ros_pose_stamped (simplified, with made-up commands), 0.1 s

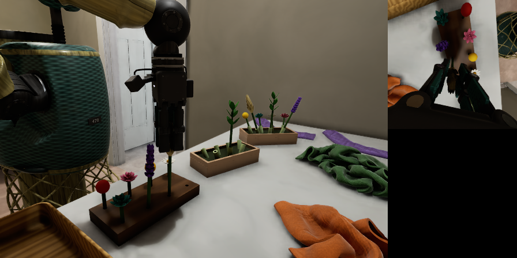R 685 -210 164, 0 0 -100, -72 69 0, 23. Camera 945 -607 334, -43 85 -29, 89 46 2
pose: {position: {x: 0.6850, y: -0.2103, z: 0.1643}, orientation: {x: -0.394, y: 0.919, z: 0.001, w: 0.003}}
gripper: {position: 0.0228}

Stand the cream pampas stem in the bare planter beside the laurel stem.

pose: {position: {x: 0.6833, y: -0.1937, z: 0.1980}, orientation: {x: -0.378, y: 0.926, z: 0.012, w: 0.022}}
gripper: {position: 0.0202}
